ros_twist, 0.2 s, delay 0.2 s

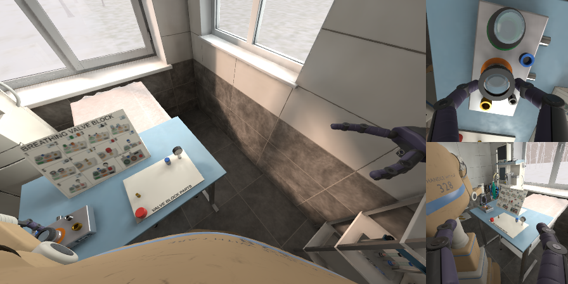R 301 -304 470, -1 98 -19, 99 -2 -12, 126, tips 0 -74 146, 0 74 147. L 99 637 100, 0 0 -100, 62 79 0, 52, tips 0 34 146, 0 -34 146. Base. Camera 88 5 728, 62 4 -78, 7 -100 0

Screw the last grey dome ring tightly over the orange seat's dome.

right_twist: {linear: {x: 0.000, y: 0.000, z: 0.000}, angular: {x: 0.00, y: 0.00, z: 0.00}}
right_gripper: {position: 0.126}
right_thumb: {thumb_x: 0.000, thumb_y: 0.000, thumb_z: 0.000}
right_index: {index_x: 0.000, index_y: 0.000, index_z: 0.000}
left_twist: {linear: {x: 0.000, y: 0.001, z: -0.024}, angular: {x: 0.00, y: 0.00, z: 0.00}}
left_gripper: {position: 0.038}
left_thumb: {thumb_x: 0.000, thumb_y: 0.000, thumb_z: 0.000}
left_index: {index_x: 0.000, index_y: 0.000, index_z: 0.000}
cmd_vel: {linear: {x: 0.000, y: 0.000}, angular: {z: 0.00}}
